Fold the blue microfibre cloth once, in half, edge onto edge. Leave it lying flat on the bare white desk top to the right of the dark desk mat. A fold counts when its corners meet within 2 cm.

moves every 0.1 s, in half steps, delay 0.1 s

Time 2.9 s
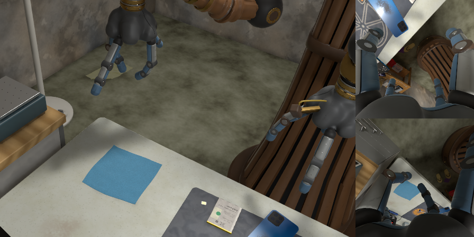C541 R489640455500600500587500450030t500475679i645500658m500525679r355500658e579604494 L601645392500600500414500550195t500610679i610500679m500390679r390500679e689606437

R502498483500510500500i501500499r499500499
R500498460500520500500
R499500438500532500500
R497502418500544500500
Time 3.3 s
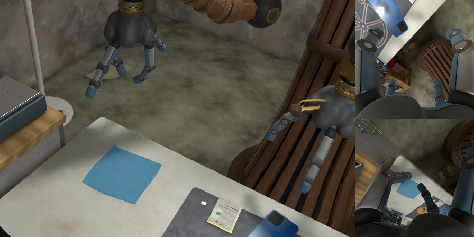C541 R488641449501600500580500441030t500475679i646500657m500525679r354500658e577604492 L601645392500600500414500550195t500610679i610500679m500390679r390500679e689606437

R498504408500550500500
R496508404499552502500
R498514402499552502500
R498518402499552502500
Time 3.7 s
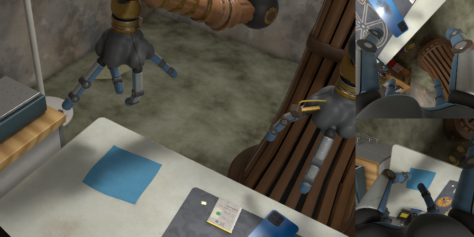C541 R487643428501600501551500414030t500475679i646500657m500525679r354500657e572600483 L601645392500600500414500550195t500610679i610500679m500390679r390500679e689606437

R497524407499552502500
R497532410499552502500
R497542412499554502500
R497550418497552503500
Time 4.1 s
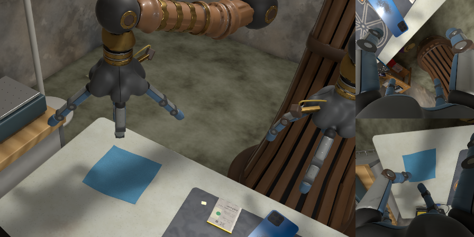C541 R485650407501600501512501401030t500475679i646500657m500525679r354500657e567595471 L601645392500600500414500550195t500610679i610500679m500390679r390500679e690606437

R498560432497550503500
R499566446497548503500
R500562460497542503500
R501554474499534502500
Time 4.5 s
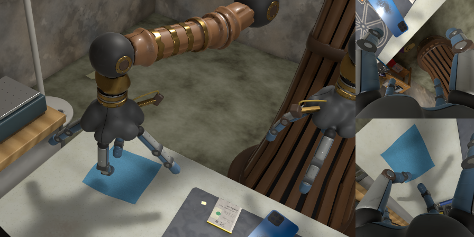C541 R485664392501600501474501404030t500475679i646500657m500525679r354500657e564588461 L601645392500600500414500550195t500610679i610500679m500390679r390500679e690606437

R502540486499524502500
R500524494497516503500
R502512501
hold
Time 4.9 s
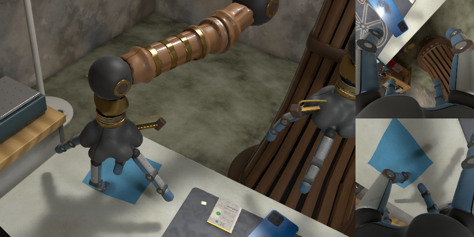C541 R484673389500600501458501409030t500475679i646500657m500525679r354500657e562585457 L601645392500600500414500550195t500610679i610500679m500390679r390500679e690606437

hold
hold
R500514503
R497530503
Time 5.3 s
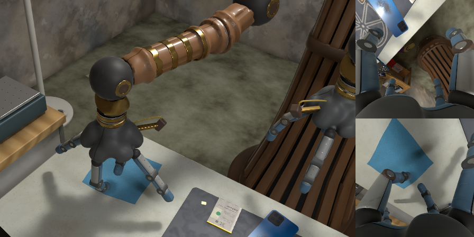C541 R484674389500600500458500409030t500475679i646500657m500525679r354500657e562585457 L601645392500600500414500550195t500610679i610500679m500390679r390500679e690606437

R499530504500498500500
R502520501
R503510500
hold
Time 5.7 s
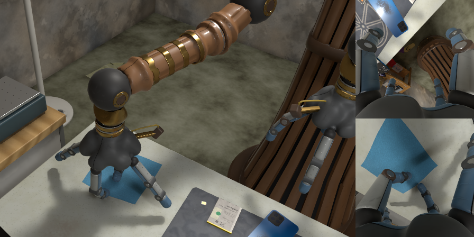C541 R483680389500600500459500409030t500475679i646500657m500525679r354500657e560584456 L601645392500600500414500550195t500610679i610500679m500390679r390500679e690606437

hold
hold
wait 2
R502500501
R503502503
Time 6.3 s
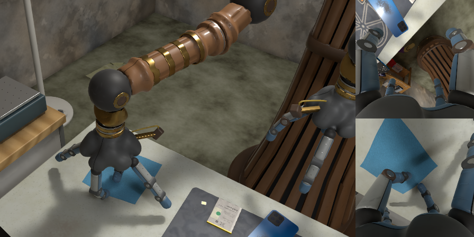C541 R484680389500600500459500409030t500475679i646500657m500525679r354500657e560584456 L601645392500600500414500550195t500610679i610500679m500390679r390500679e690606437

R503504503
R503504500
R503504500
L502500501
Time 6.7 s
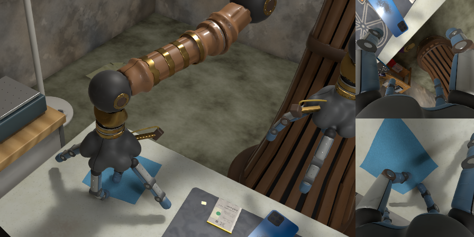C541 R483681389500600500459500409028t500476678i646500657m500524678r354500657e559583456 L601645392500600500414500550195t500610679i610500679m500390679r390500679e690606437

R503504503t500499501
Rm500501501
Rt500498501
hold
Rt500504501m500496501
Rm500496500
Rt500505500m500495500
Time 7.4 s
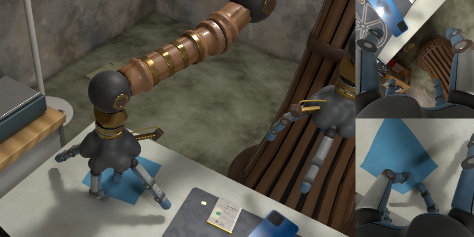C541 R483681389500600500459500409024t500478679i646500657m500522679r354500657e559583456 L601645392500600500413500550195t500610679i610500679m500390679r390500679e690606437

Rt500505500m500494500
Rt500504500
R505506504t500504500m500495500
Rt500504500m500495500
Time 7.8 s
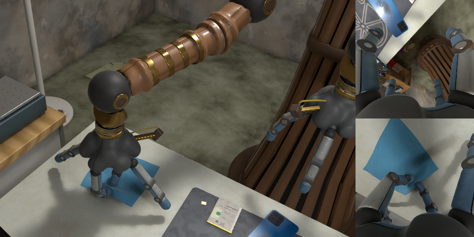C541 R483681389500600500459500409012t500485678i646500657m500516679r354500657e559584456 L601645392500600500413500550195t500610679i610500679m500390679r390500679e690606437

Rt500503501m500496500
Rt500503501m500496501
Rt500503501m500496501
Rt500504500m500496500
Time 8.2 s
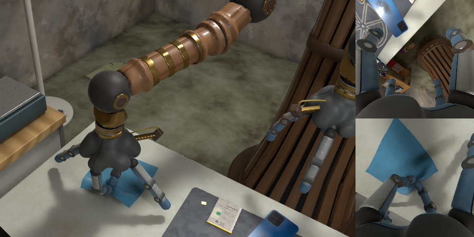C541 R483681389500600500459500409000t500491678i646500657m500511679r354500657e559584456 L601645392500600500414500550195t500610679i610500679m500390679r390500679e690606437

Rt500502500m500493502
Rt500504498i499500501m500494497r501500501
R506508505t500511494i495500504m500488492r505500504
Rt500516491i493500506m500484487r507500506
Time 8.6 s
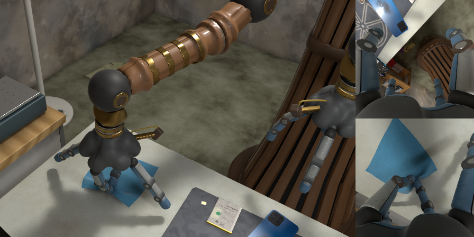C541 R483680389500600500459500409000t500488681i646500657m500507682r354500657e559583456 L601645392500600500414500550195t500610679i610500679m500390679r390500679e690606437

R506506505i492500506m500482488r508500506
Ri492500506r508500506
Ri492500506r508500506
Ri492500505r508500505
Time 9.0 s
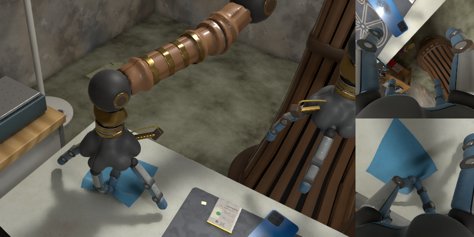C541 R483680389500600500459500409000t500492680i637500664m500509680r363500665e560584456 L601645392500600500414500550195t500610679i610500679m500390679r390500679e690606437

Ri492500505r508500505
Ri492500505r508500505
Ri492500505r508500505
Ri491500505r509500505
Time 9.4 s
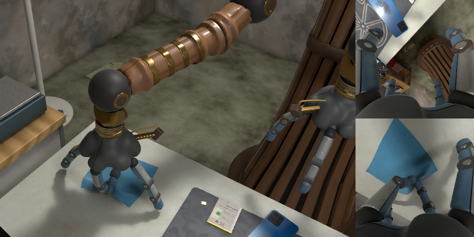C541 R483680389500600500459500409000t500492680i628500671m500509680r373500671e560584456 L601645392500600500414500550195t500610679i610500679m500390679r390500679e690606437

R505492504i492500504r507500504
R508482507r505500502
R509468511i496500502r504500501
R513456519496498502500r503500501
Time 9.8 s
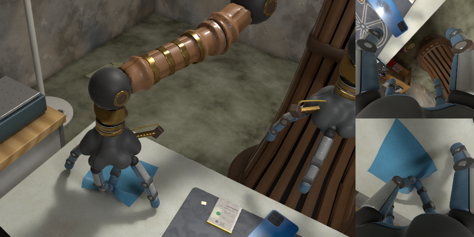C541 R484679390500600500459500409000t500492679i618500676m500509680r382500676e561585457 L601646392500600500414500550195t500610679i610500679m500390679r390500679e690606437

R515452526490500505500
R516458533486500507500
R515472529489500504500
R508488515496500502500
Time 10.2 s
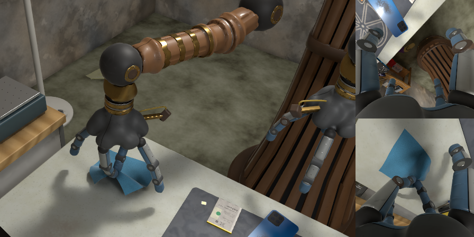C541 R486669394497600493459492409000t500492679i616500677m500509680r384500677e569593466 L601645392500600500413500550195t500610679i610500679m500390679r390500679e690606437

hold
hold
hold
hold
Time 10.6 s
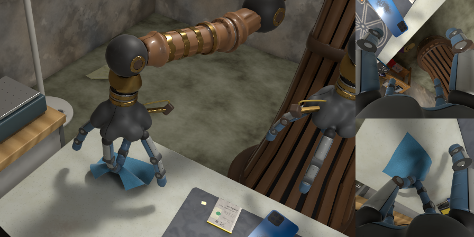C541 R487668396496600491459490409000t500492679i616500677m500509680r384500677e571595468 L601646392500600500413500550195t500610679i610500679m500390679r390500679e690606437

R508490521488496505500
R515484537472490510500
R517494547468488512500
R516506546468488512500
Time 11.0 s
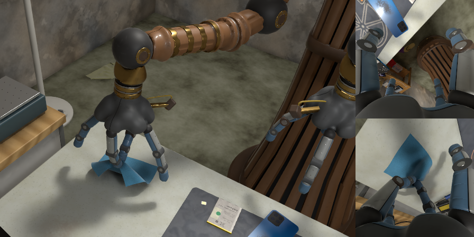C541 R489666401492597478465477409000t500492679i616500677m500509680r384500677e580602481 L601645392500600500414500550195t500610679i610500679m500390679r390500679e690606437

R514520542467488511500
R512528537465490509500
R511532530467494511500
R509530524467498511500
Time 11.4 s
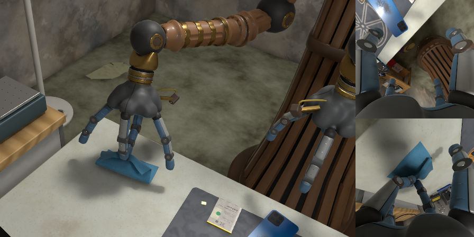C541 R491671408487588455474453415000t500492679i616500677m500509680r384500677e591607496 L601645392500600500413500550195t500610679i610500679m500390679r390500679e689606437

R508526518471500509500
R505522512476500509500
R503512505485500505500
hold
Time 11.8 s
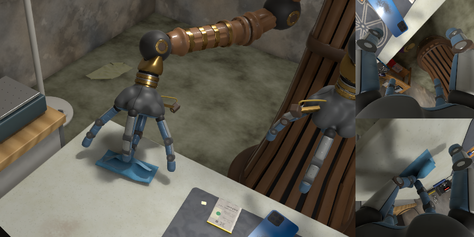C541 R492676411483578440478438425000t500492679i616500677m500509680r384500677e595608502 L601645392500600500414500550195t500610679i610500679m500390679r390500679e689606437

R502498501
hold
hold
Rt500506495i508500496m500489492r492500496
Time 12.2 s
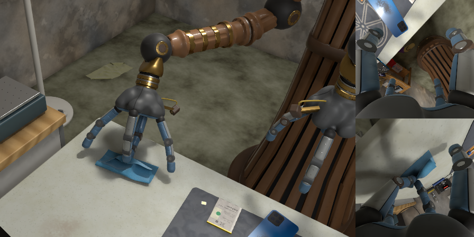C541 R492677411482577438478436427000t500492679i616500677m500509680r384500677e596608503 L601646392500600500414500550195t500610679i610500679m500390679r390500679e689606437

Rt500493498i517500491m500504496r480500489
Rt500483501i528500482m500514499r480500488
Rt500483501m499516500r484500489
Rt500490501i512500491r486500489
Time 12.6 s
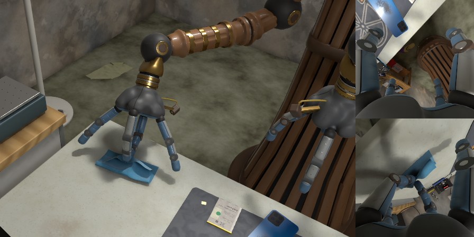C541 R492677411482576438478436427008t500484678i633500668m501512677r368500668e596608503 L601645392500600500414500550195t500610679i610500679m500390679r390500679e689606437

Ri505500495m500506501
Ri502500498
R503496503t500501500i503500497
R505492510i503500497
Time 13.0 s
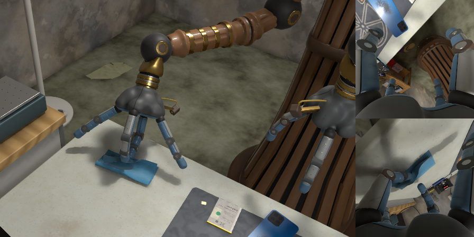C541 R492677411482577438478436427031t500474679i643500661m500525679r355500658e596608503 L601645392500600500414500550195t500610679i610500679m500390679r390500679e689606437

R508488518502502501500i505500496
R512486526
R515484532i503500497
R515478534503500500500
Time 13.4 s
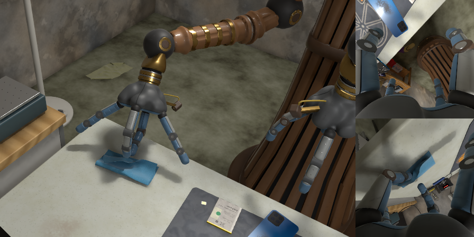C541 R493675415481577439478436426030t500476679i645500658m500525679r354500658e599608506 L601645392500600500414500550195t500610679i610500679m500390679r390500679e689606437

R515472534507500498500
R514458533512500495500
R513448530519498493500
R512442523522498493500
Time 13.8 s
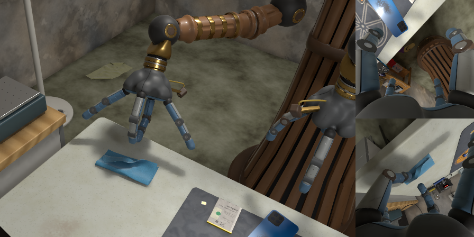C541 R496668422482580443477440423030t500476679i646500657m500525679r354500658e602609509 L601645392500600500414500550195t500610679i610500679m500390679r390500679e689606437

R508442515522500493500
R505450507519500493500
R503462503515500495500
R502480501
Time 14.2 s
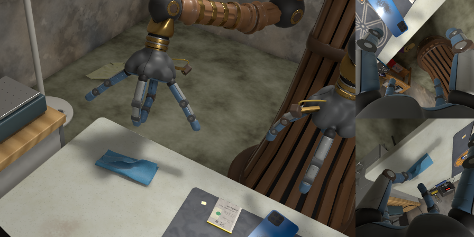C541 R498657427486589456474454415030t500476679i646500657m500525679r354500658e599608506 L601645392500600500414500550195t500610679i610500679m500390679r390500679e689606437

R503492500
hold
hold
R486508480514496496500t500498500m500502500
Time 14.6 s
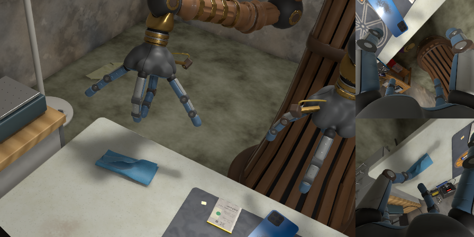C541 R498655427487591459474457413030t500476679i646500657m500525679r354500658e597608504 L601645392500600500414500550195t500610679i610500679m500390679r390500679e689606437

R470518458528492492500
R462526446533496489500
R464534447535500491500
R468540451533500492500
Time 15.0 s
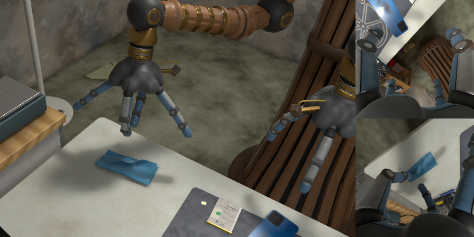C541 R491660419495597477475477406034t500474679i646500657m500527679r354500658e586605491 L601646392500600500414500550195t500610679i610500679m500390679r390500679e689606437

R475544459532500494500
R481546470525500495500
R487544478515500498500
R495528490507500501500
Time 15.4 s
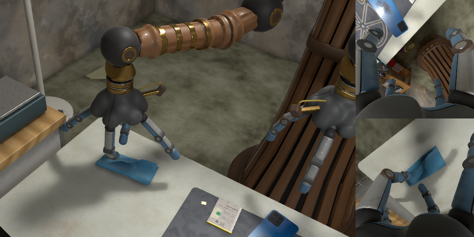C541 R485673411501600500474500403034t500474679i646500657m500527679r354500658e570596471 L601646392500600500414500550195t500610679i610500679m500390679r390500679e690606437

hold
hold
hold
R501512498499500502500
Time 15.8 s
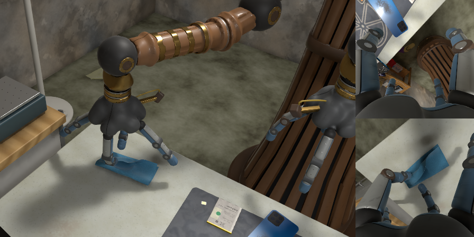C541 R485674411500600501474501403034t500474679i646500657m500527679r354500658e570596471 L601645392500600500414500550195t500610679i610500679m500390679r390500679e690606437

R501524498
R503524500
R503516500499500502500
R503508503
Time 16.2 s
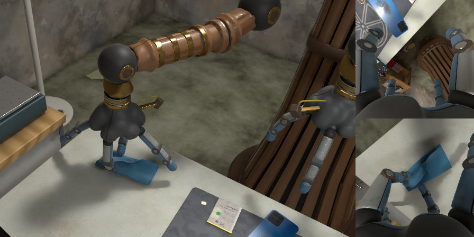C541 R485679410500600500474500403034t500474679i646500657m500527679r354500658e569595471 L601646392500600500413500550195t500610679i610500679m500390679r390500679e690606437

hold
hold
hold
R503496503t500506500m500495500
R503496505
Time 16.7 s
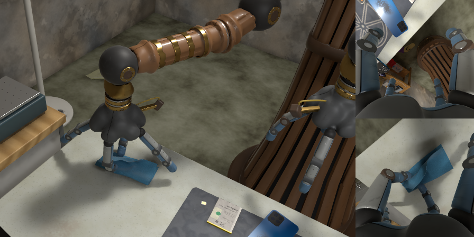C541 R485680411500600500474500403034t500474679i646500657m500527679r354500658e570596471 L601645392500600500414500550195t500610679i610500679m500390679r390500679e690606437

R505494507t500506500m500495500
R505494507t500506500m500495500
R505494507t500506500m500495500
R503492508t500506500m500494500
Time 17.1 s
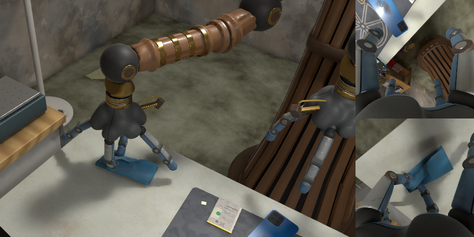C541 R485679412500600500474500403021t500481679i646500657m500522679r354500658e570596472 L601645392500600500414500550195t500610679i610500679m500390679r390500679e690606437

R502492507t500506500m500494500
R503494505t500506500m500494500
R505494507t500506499m500494499
Rt500506499m500494499
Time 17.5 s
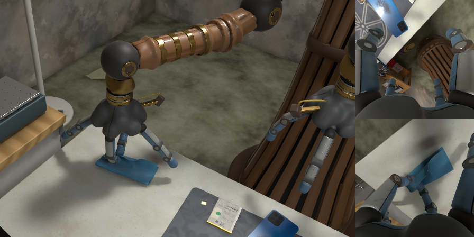C541 R486678413500600500474500403004t500490679i646500657m500514680r354500658e571597473 L601645392500600500414500550195t500610679i610500679m500390679r390500679e690606437

R505496504t500506500m500494499
R503498505t500506501m500494500
Rm500492501
Rt500505498m500491498
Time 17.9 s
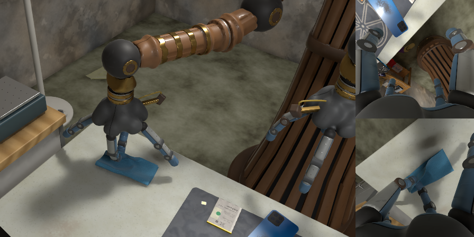C541 R486678414500600500474500403000t500494682i646500657m500513682r354500658e572597474 L601645392500600500414500550195t500610679i610500679m500390679r390500679e690606437

Rt500510495i497500503m500487492r502500502
Rt500514493i493500506m500483488r507500506
Rt500514493i493500506m500481488r508500506
Ri492500506r508500506
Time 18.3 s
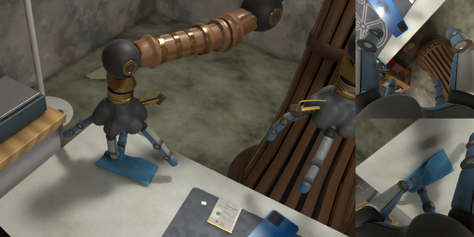C541 R486678414500600500474500403000t500496681i642500661m500513683r358500661e572597474 L601645392500600500414500550195t500610679i610500679m500390679r390500679e690606437

Ri492500506r508500506
Ri492500506r508500505
Ri492500505r508500505
Ri492500505r508500505
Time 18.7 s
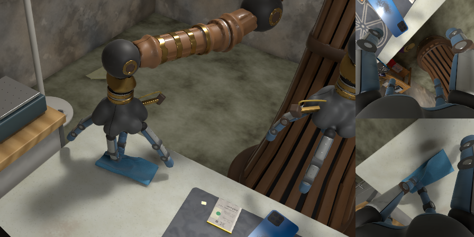C541 R486678414500600500474500403000t500496681i634500667m500514683r367500667e572597474 L601645392500600500414500550195t500610679i610500679m500390679r390500679e690606437

Ri492500505r508500505
Ri492500505r509500505
Ri493500504r509500504
Ri496500502r507500504
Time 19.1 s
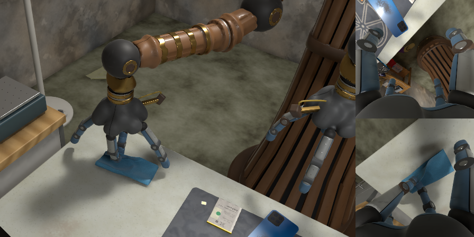C541 R486678414500600500474500403000t500496681i624500674m500514683r377500673e572597474 L601645392500600500414500550195t500610679i610500679m500390679r390500679e690606437

hold
Ri498500500
hold
Ri497500501r501500500
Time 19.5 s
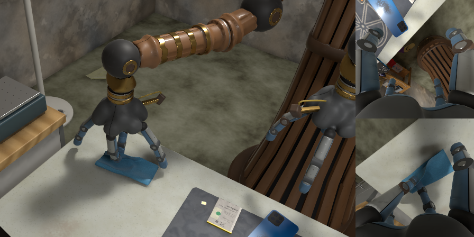C541 R486678414500600500474500403000t500496681i618500676m500514683r384500677e572597474 L601645392500600500414500550195t500610679i610500679m500390679r390500679e690606437

Ri497500501
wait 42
R505494507485502502500
R505492512471504506500
R505492518465504509500
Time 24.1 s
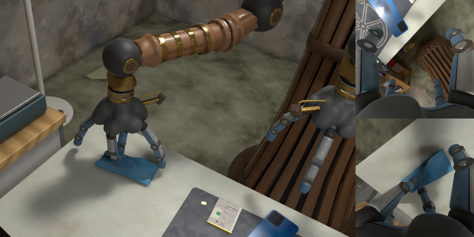C541 R486677414499600495474495404000t500496681i615500677m500514683r385500677e573599476 L601646392500600500414500550195t500610679i610500679m500390679r390500679e690606437

R505494518464502511500
R504498517464502511500
R504500514465504509500
R505500512465506509500
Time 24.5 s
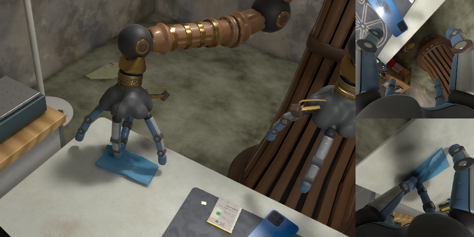C541 R486676417491595470473468409000t500496681i615500677m500514683r385500677e584605489 L601645392500600500413500550195t500610679i610500679m500390679r390500679e690606437

R505502510467504511500
R505502510470504511500
R505502510471504509500
R503502505481504507500
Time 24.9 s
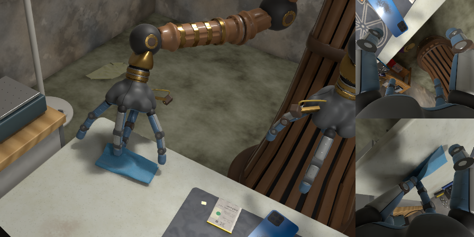C541 R486676418483584449473446420000t500496681i615500677m500514683r385500677e592607499 L601645392500600500413500550195t500610679i610500679m500390679r390500679e689606437

R503500503
hold
hold
R502498501
